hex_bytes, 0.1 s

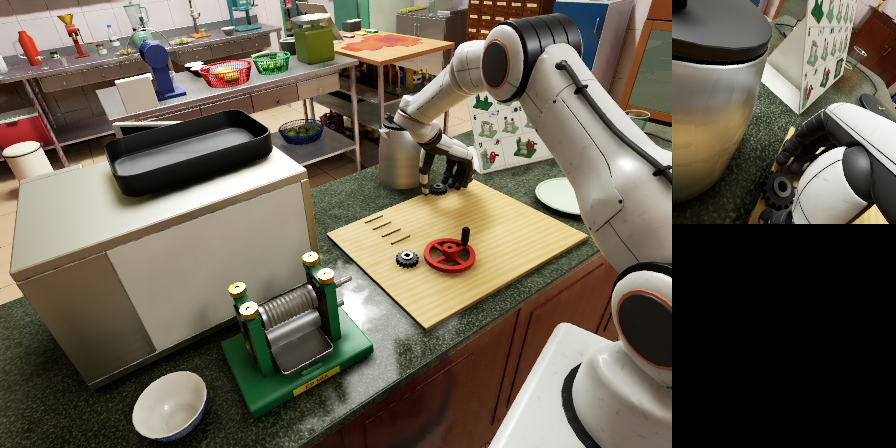R 244 592 1038, -6 99 8, 84 0 54, 60, tips 21 26 177, 30 107 178, 5 107 178, -18 108 173, -39 111 155. Base. Camera 626, -5 56 83, 100 9 0

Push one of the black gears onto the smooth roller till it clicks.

8067FB8068008008009EE80185D8008007C08008017BD7FE8007BF8018007CB800800800800
